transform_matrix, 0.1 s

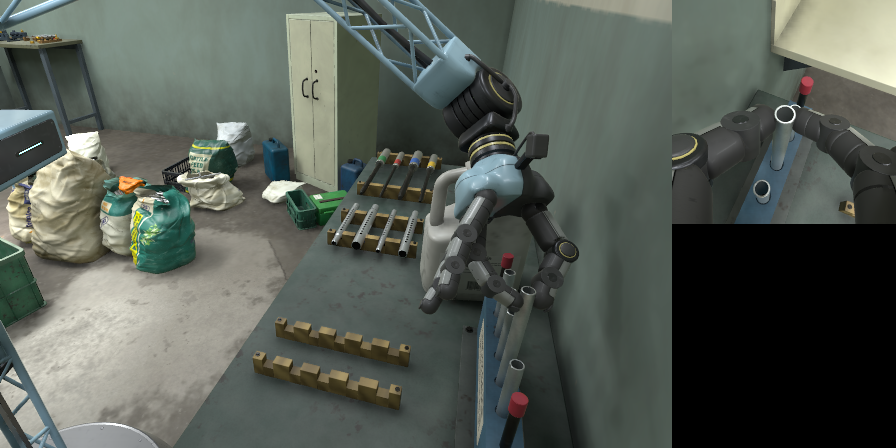R 880 -92 1064, 4 -84 -55, -100 -7 3, 9, tips 0 -17 175, 30 99 175, 0 15 177, -30 103 173. Camera 677 -473 1364, -3 87 -49, 100 3 0
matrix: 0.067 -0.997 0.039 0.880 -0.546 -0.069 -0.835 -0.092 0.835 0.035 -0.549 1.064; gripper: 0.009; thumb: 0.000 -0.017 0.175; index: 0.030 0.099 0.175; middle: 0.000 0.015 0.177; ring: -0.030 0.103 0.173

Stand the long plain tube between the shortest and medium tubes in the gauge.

matrix: 0.067 -0.997 0.039 0.880 -0.546 -0.069 -0.835 -0.092 0.835 0.035 -0.549 1.057; gripper: 0.000; thumb: 0.000 0.009 0.162; middle: 0.000 -0.023 0.155; ring: -0.030 0.108 0.170
